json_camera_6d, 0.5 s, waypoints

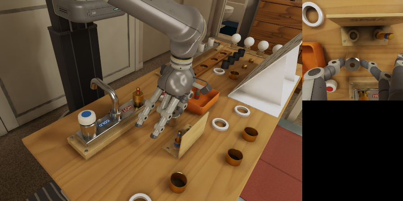R 73 42 661, -5 80 60, -71 39 -59, 43, tips 0 -35 175, 30 121 160, 0 32 178, -30 124 157. Base. Camera 468, 4 -80 -60
{"arm": {"position": [0.073, 0.042, 0.661], "rotation": [0.707, 0.450, -0.545, -0.705, 0.394, -0.589], "gripper": 0.043, "thumb": [0.000, -0.035, 0.175], "index": [0.030, 0.121, 0.160], "middle": [0.000, 0.032, 0.178], "ring": [-0.030, 0.124, 0.157]}, "base": [0.000, 0.000, 0.000]}

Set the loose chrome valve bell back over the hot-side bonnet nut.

{"arm": {"position": [0.073, 0.044, 0.661], "rotation": [0.707, 0.448, -0.547, -0.705, 0.394, -0.590], "gripper": 0.025, "thumb": [0.000, -0.034, 0.176], "index": [0.030, 0.125, 0.157], "middle": [0.000, 0.031, 0.178], "ring": [-0.030, 0.125, 0.157]}, "base": [0.000, 0.000, 0.000]}
